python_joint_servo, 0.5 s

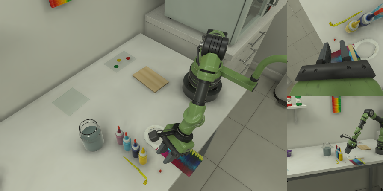R joints -21 55 89 -62 24 -97, 423 107 100, 47 -14 -87, -30 -95 -1, 28. Camera 704 260 775, -48 -43 -76, -67 75 0
arm.servo_j([-0.370, 0.962, 1.549, -1.086, 0.425, -1.687])
arm.gripper.move(0.028)

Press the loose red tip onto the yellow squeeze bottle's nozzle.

arm.servo_j([-0.360, 1.223, 1.336, -1.453, 0.388, -1.371])
